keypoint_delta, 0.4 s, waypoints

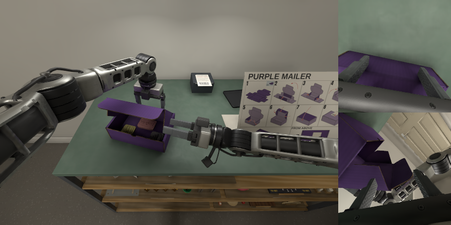R 5 348 279, -96 1 28, -24 -54 -81, 78. L -84 440 465, 0 100 0, 96 0 -28, 104. Base. Head 0 46. Camera 512, 0 72 70, 100 0 0

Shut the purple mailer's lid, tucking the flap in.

R505493524506481521494515478 L500500500 B500500500 E500500
